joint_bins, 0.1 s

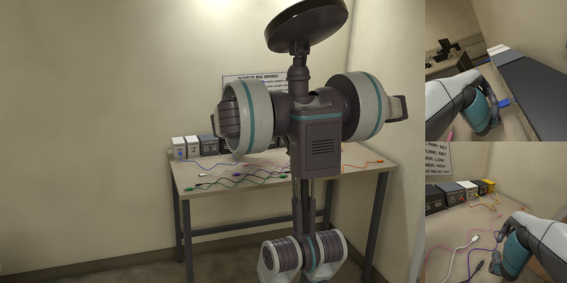R joints 77 57 -92 131 36 -108 152, 529 -265 114, 25 8 -97, 29 -96 -1, 11, tips 24 36 133, 26 80 135, 8 54 93. L joints 79 -5 -87 43 35 -102 144, 839 -40 40, 26 7 -96, 0 -100 -7, 0, tips 24 -46 133, 28 -66 136, 9 -56 78. Torso joints 556. Base. Camera -950 515 817, 91 -21 -36, -23 -97 -2

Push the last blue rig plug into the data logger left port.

128 128 128 128 128 128 128 23 128 128 128 128 128 128 128 128 128 128 128 128 128 128 128 128 0 128 128 128 128 128 128 128 128 128 128 128 128 128
